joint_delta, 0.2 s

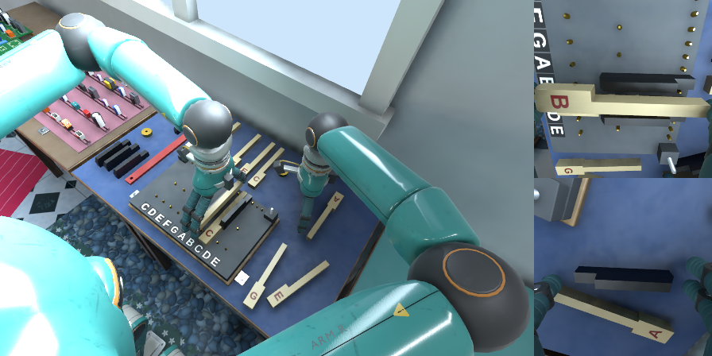R joints 123 63 -98 97 103 -73 29, 541 -173 33, 0 0 -100, 88 47 0, 114, tips 0 -66 145, 12 65 146, -12 64 147. L joints 119 36 -75 107 -84 89 96, 399 -36 75, 0 1 -100, 100 -2 0, 126, tips 0 82 141, 12 -82 142, -12 -81 142. Torso joints 376. Base. Camera 188 -275 619, 50 29 -82, 59 -81 7

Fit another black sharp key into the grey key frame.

R488495498498491510502487t500510500i500491500m500492500 L492498494501490494501500t500484506i500515505m500511504 B500500500
